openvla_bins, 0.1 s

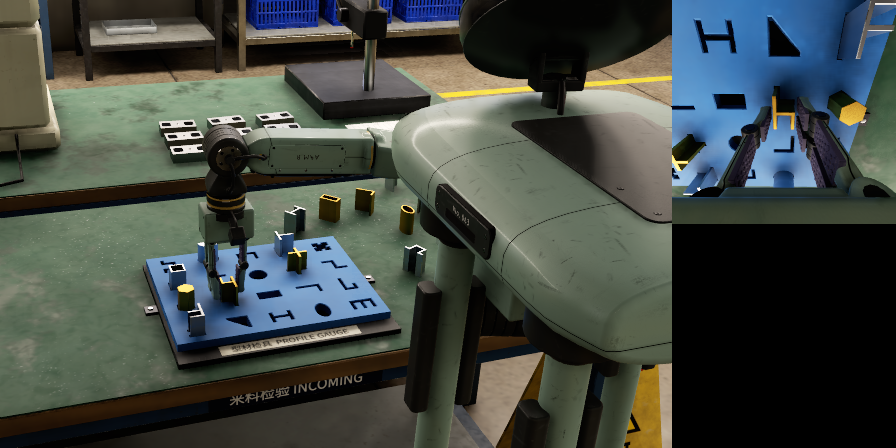R -188 101 1608, -4 90 44, -94 12 -32, 32. Base. Camera 851, 4 -90 -44

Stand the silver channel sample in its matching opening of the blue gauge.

128 126 127 128 128 128 68 128 128 128
